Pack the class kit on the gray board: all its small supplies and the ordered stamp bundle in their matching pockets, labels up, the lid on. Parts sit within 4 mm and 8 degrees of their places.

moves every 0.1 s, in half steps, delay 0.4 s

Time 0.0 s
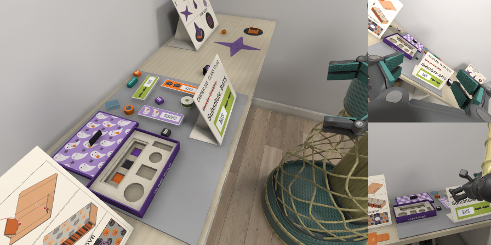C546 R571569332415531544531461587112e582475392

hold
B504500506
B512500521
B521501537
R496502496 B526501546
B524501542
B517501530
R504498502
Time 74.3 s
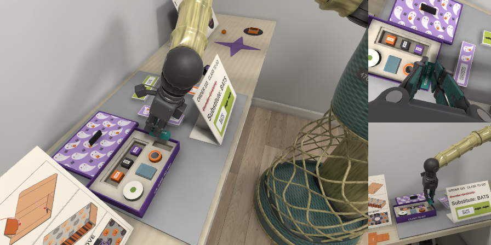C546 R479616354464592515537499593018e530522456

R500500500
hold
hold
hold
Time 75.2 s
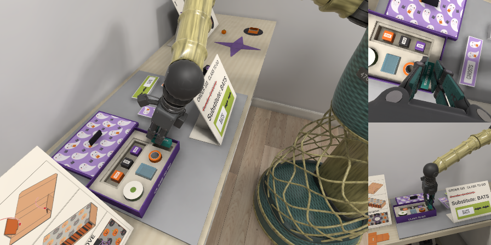C546 R480621353464592515538500592018e529525454

R500520500
R500518500
R500512500
hold
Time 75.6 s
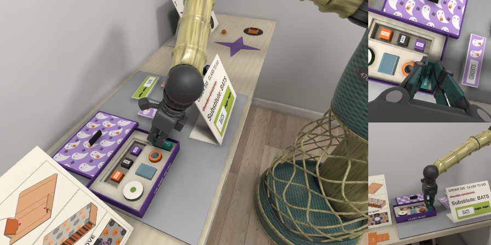C546 R480624353464592515539500592018e528527454

R500502500
hold
hold
R500502500500500500510
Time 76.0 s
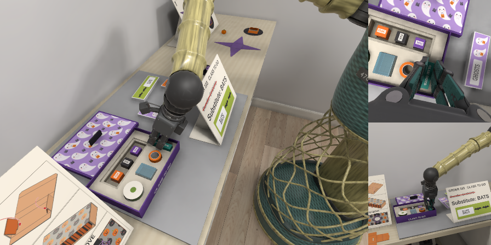C546 R480627353464592515539500592018e528528453

R500502500500500500505
hold
hold
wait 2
R500494498
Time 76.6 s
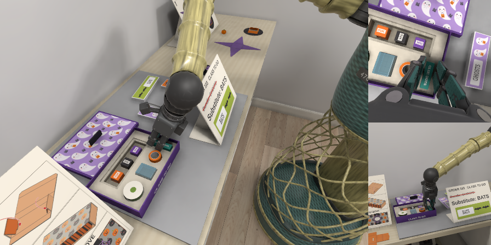C546 R480628353464592515539500592028e528528453

R500482498
R494464503500498500500
R479448509500492500500
R455442520502482502500
R433446531502472502500
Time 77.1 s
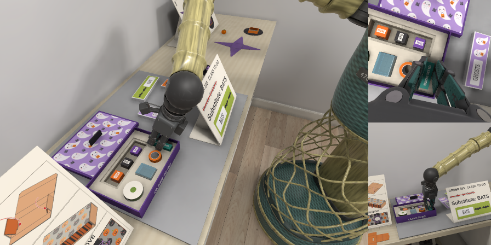C546 R480627353464592515539500592024e528528453

R424456542500466502500
R427466547499464504500
R435474550501462504540
R441480550499462504540e515512565
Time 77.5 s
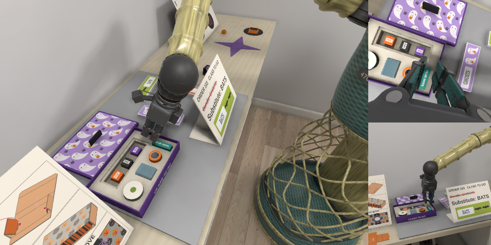C546 R475617355462592513532500595024e530523457

R448484554499462504540e515520567
R454488556499462506533
R460490557499462506500
R468494558499462504500
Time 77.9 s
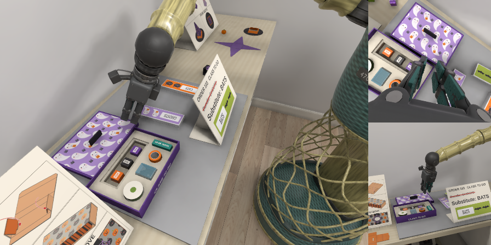C546 R459609366459591503506499600027e533522469

R474496559498462502500
R478498562497464504500
R483500564497464504500
R491502565499462504500
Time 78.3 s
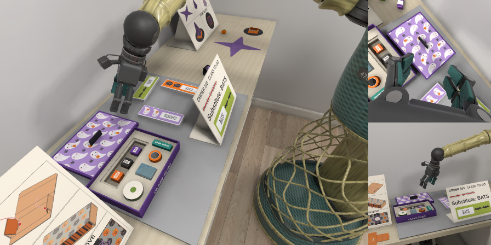C546 R448606378457590490476499597080e537526483

R497504566499462504500
R503508567498462502500
R508512572498462502500
R514512573498464502500
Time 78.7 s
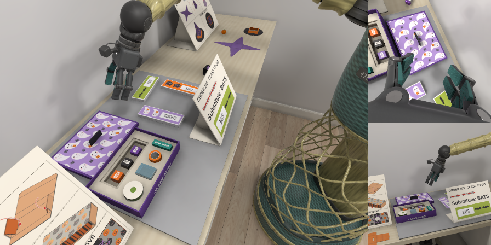C546 R443606392460589477450500586080e542531497

R522518576498464502500e540542560
R528522576498462502500e544546561
R536532576498462502500
R540538574498464500500
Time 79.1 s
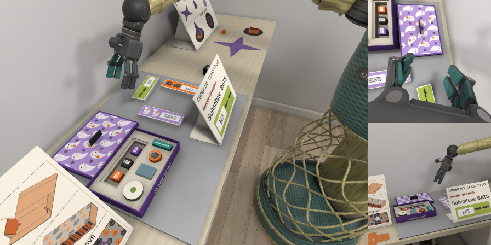C546 R444608407467588465427500568080e550538510

R538542562498472500500
R531546543498480500500
R521542523500488500500
R509528509
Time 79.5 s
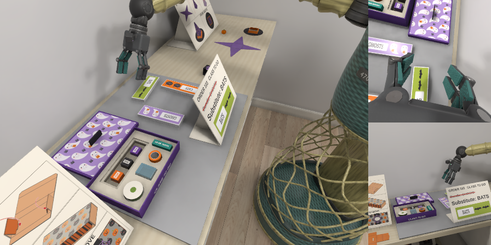C546 R450613424477586455410499545080e559547523

R502514500
R500506498
hold
R500500500
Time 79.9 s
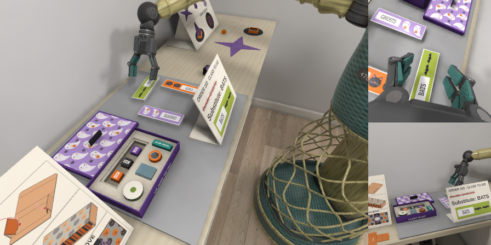C546 R457623434484586451404500529080e565553529

hold
hold
R500514498
R500526500500500500491
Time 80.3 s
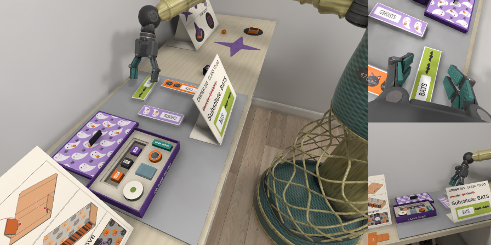C546 R458625435485586451404500529080e565553529

R498532500
R498530500498500500488
R500522498
R502512498
R500504498
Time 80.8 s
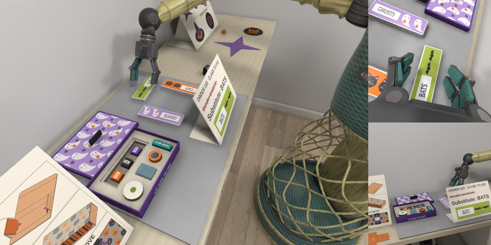C546 R458628435485586451404500529078e565554529

hold
hold
R502500498502500500460
R502500498502500500460
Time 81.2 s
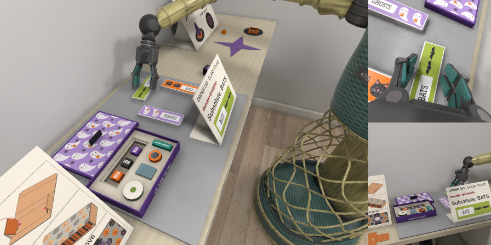C546 R457633435485585450404500529066e564557528

R500498498500500500460
R500498500500500500490
R500500500500500500490
R500498498500500500490
